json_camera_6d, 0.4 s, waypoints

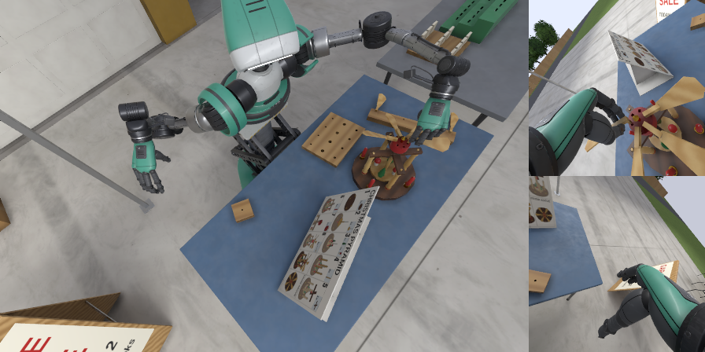R -340 -5 815, 13 46 88, -5 89 -46, 96, tips 15 -12 123, 21 106 124, 4 106 125, -13 107 122, -28 104 102. L 499 -125 796, 15 52 84, 41 -81 42, 5, tips 15 -35 124, 24 -55 125, 6 -55 125, -10 -43 56, -22 -41 51. Base. Camera 1744, -13 -46 -88
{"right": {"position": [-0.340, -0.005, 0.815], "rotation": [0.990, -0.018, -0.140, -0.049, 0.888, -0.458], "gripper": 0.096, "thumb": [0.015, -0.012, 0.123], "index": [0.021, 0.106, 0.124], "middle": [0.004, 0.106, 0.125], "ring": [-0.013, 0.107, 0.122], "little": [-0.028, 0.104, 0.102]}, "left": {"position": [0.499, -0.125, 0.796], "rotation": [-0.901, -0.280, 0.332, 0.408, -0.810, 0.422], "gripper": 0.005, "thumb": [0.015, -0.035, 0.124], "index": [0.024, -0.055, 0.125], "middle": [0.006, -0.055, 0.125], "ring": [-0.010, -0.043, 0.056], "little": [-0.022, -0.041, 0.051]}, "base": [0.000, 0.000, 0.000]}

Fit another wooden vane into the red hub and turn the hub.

{"right": {"position": [-0.340, -0.004, 0.815], "rotation": [0.990, -0.018, -0.140, -0.049, 0.888, -0.458], "gripper": 0.096, "thumb": [0.015, -0.012, 0.123], "index": [0.021, 0.106, 0.124], "middle": [0.004, 0.106, 0.125], "ring": [-0.013, 0.107, 0.122], "little": [-0.028, 0.104, 0.102]}, "left": {"position": [0.503, -0.123, 0.802], "rotation": [-0.902, -0.321, 0.289, 0.423, -0.792, 0.440], "gripper": 0.000, "thumb": [0.016, -0.047, 0.119], "index": [0.022, -0.048, 0.123], "middle": [0.006, -0.050, 0.123], "ring": [-0.011, -0.043, 0.056], "little": [-0.021, -0.041, 0.051]}, "base": [0.000, 0.000, 0.000]}
